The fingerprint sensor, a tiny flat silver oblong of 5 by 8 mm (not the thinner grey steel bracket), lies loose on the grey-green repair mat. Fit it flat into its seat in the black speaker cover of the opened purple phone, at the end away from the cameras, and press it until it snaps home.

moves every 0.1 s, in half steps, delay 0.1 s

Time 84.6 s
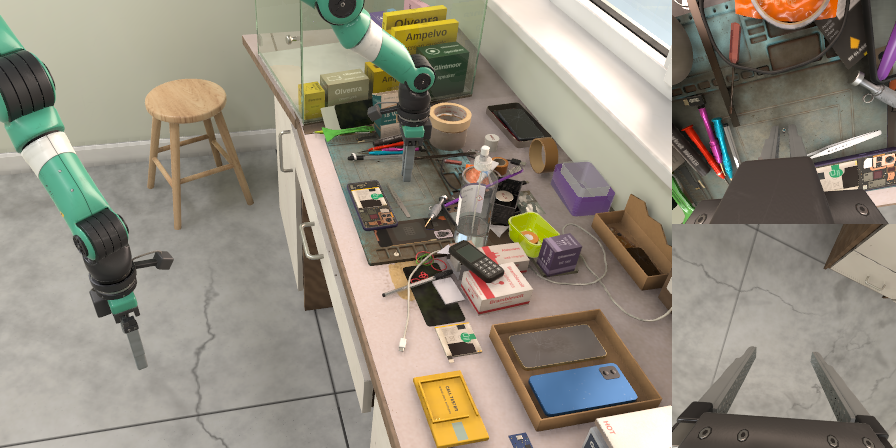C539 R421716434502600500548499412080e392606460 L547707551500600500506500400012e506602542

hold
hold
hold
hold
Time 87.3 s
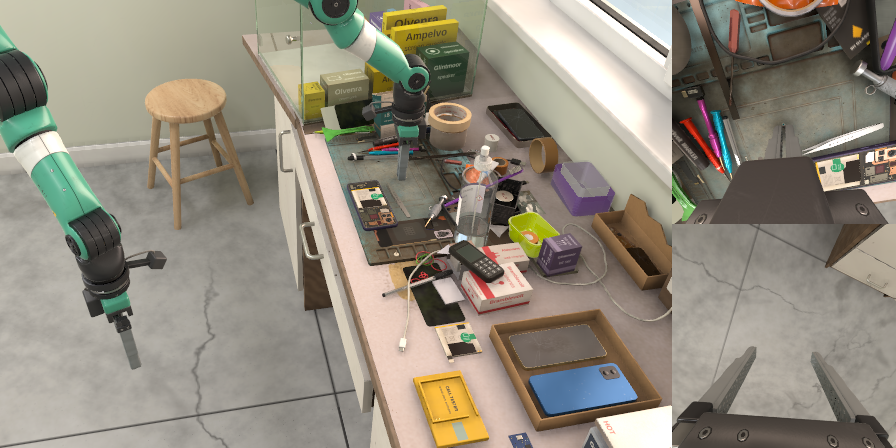C539 R418716434502600500548499412080e390606460 L544707551500600500506500400004e503602542

hold
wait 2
R500498500 L500498500
R500496500 L500496500e497498500
R500494500 L500494500e497498500
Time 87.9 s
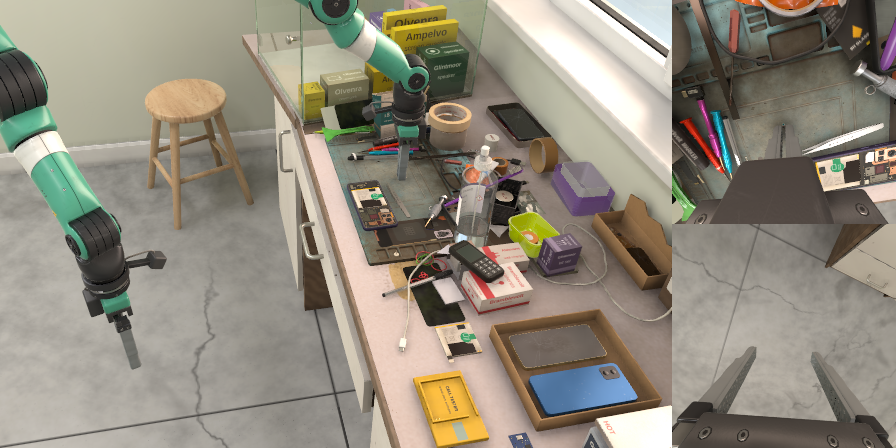C539 R418715434502600500548499412080e390605460 L544707551500600500506500400004e503601542

Le496500498
hold
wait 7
L506500501500498497505
L513500500501496494505
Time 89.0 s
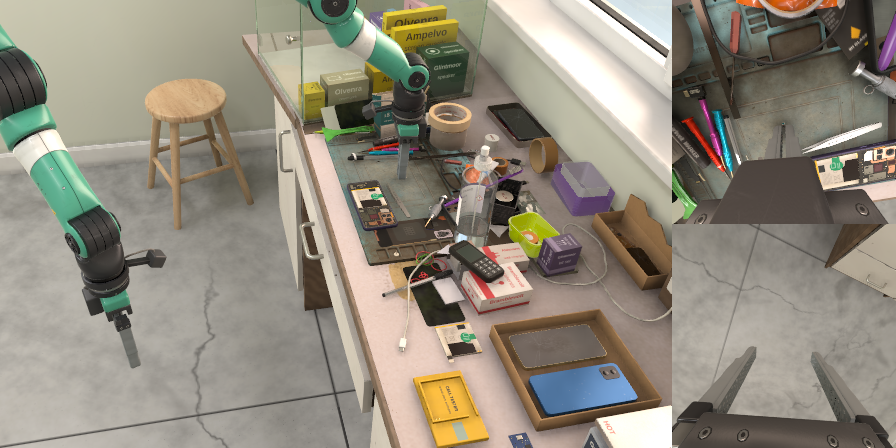C539 R418715434502600500548499412080e389605460 L544707551500600500506500400004e503601542

L520500502501494492505
L524498501501494489505
L525498503501494489497
L522498503500496490500
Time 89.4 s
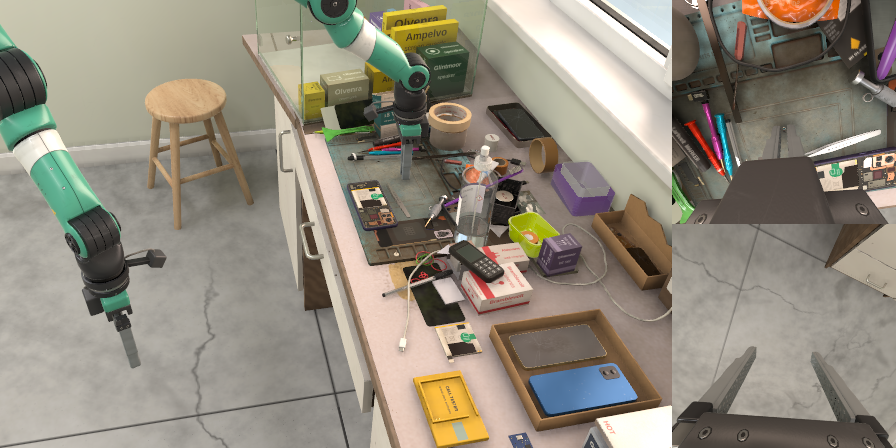C539 R418715434502600500548499412080e389605460 L547707551505600501509500400009e503601542

hold
hold
L503500500
hold
